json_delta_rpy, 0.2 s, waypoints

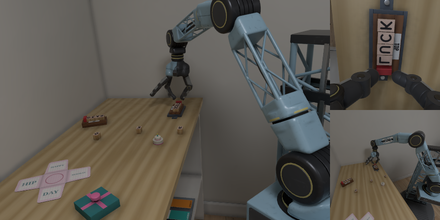R -90 -743 73, 3 -4 -100, 65 -76 5, 19, tips 0 -22 176, 30 125 157, 0 21 178, -30 124 157. Base. Camera 706 290 496, -53 -77 -35, -80 59 -9

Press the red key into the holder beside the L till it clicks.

{"arm": {"position": {"x": 0.0, "y": 0.0, "z": -0.1}, "grip": 0.07, "thumb": {"thumb_x": 0.0, "thumb_y": 5.0, "thumb_z": 0.0}, "index": {"index_x": 0.0, "index_y": -0.3, "index_z": 0.4}, "middle": {"middle_x": 0.0, "middle_y": -6.0, "middle_z": 0.0}, "ring": {"ring_x": 0.0, "ring_y": -0.1, "ring_z": 0.1}}}
